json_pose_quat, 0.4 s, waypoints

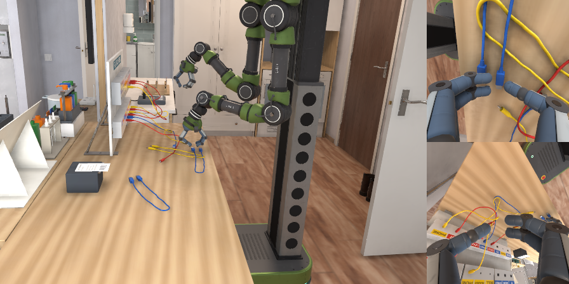R 420 -367 1035, 22 26 -94, -76 65 0, 21, tips 0 -20 129, 12 19 130, -12 18 130. L 379 10 826, -10 -9 -99, 99 6 -10, 18, tips 0 18 129, 12 -17 131, -12 -17 130. Base. Camera 529 1759 1429, -13 -94 -31, -99 12 5
{"right": {"position": [0.420, -0.367, 1.035], "rotation": [0.158, -0.414, 0.893, 0.075], "gripper": 0.021, "thumb": [0.000, -0.020, 0.129], "index": [0.012, 0.019, 0.130], "middle": [-0.012, 0.018, 0.130]}, "left": {"position": [0.379, 0.010, 0.826], "rotation": [0.004, -0.682, -0.729, 0.066], "gripper": 0.018, "thumb": [0.000, 0.018, 0.129], "index": [0.012, -0.017, 0.131], "middle": [-0.012, -0.017, 0.130]}, "base": [0.000, 0.000, 0.000]}

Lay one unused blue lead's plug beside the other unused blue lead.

{"right": {"thumb": [0.000, -0.019, 0.129], "middle": [-0.012, 0.018, 0.131]}, "left": {"position": [0.381, 0.011, 0.803], "rotation": [0.029, -0.682, -0.729, 0.044], "thumb": [0.000, 0.018, 0.130], "index": [0.012, -0.018, 0.131], "middle": [-0.012, -0.018, 0.131]}}
